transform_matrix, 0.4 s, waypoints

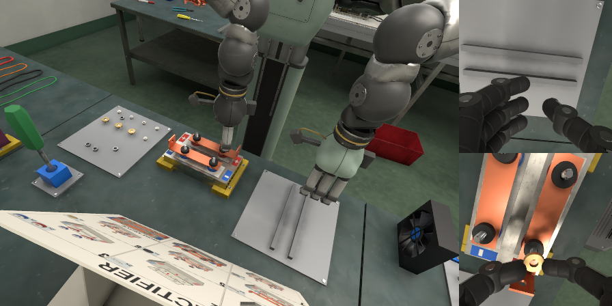R 479 38 89, 0 0 -100, -90 -43 0, 13, tips 0 -17 129, 23 93 137, 0 14 131, -23 91 138. L 525 282 119, 0 -1 -100, -100 -5 0, 13, tips 0 16 145, 23 -15 146, 0 -15 147, -23 -15 147. Base. Camera 903 200 517, -66 -23 -72, -44 89 12
right matrix: 0.428 -0.904 0.000 0.479 -0.904 -0.428 0.002 0.038 -0.002 0.000 -1.000 0.089; gripper: 0.013; thumb: 0.000 -0.017 0.129; index: 0.023 0.093 0.137; middle: 0.000 0.014 0.131; ring: -0.023 0.091 0.138
left matrix: 0.045 -0.999 -0.002 0.525 -0.999 -0.045 -0.009 0.282 0.009 0.002 -1.000 0.119; gripper: 0.013; thumb: 0.000 0.016 0.145; index: 0.023 -0.015 0.146; middle: 0.000 -0.015 0.147; ring: -0.023 -0.015 0.147
base: 0.000 0.000 0.000

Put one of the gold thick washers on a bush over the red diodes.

right matrix: 0.428 -0.904 0.000 0.479 -0.904 -0.428 0.002 0.039 -0.002 -0.001 -1.000 0.082; gripper: 0.000; thumb: 0.000 -0.015 0.127; middle: 0.000 0.010 0.129; ring: -0.023 0.093 0.138
left matrix: 0.046 -0.999 -0.002 0.525 -0.999 -0.046 -0.008 0.282 0.008 0.003 -1.000 0.119; gripper: 0.014; thumb: 0.000 0.017 0.145; index: 0.023 -0.015 0.147
